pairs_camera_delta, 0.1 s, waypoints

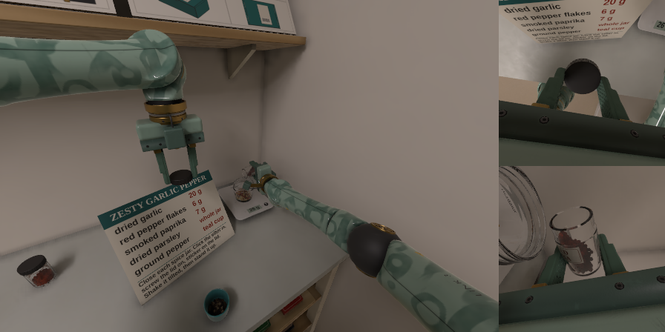R 16 12 760, -39 -37 84, -12 -89 -45, 42. L -150 18 395, 0 88 48, 88 -23 42, 46. Base. Camera 508, 0 -88 -48

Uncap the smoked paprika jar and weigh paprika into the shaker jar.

R: position x=-5 y=+1 z=-1 rotation rx=+3.5 ry=+3.4 rz=-7.3 grip=-9 | L: position x=+0 y=+0 z=-1 rotation rx=-0.4 ry=-0.2 rz=-0.3 grip=-10 | base forward=+0 left=+0 turn_left=+0.0
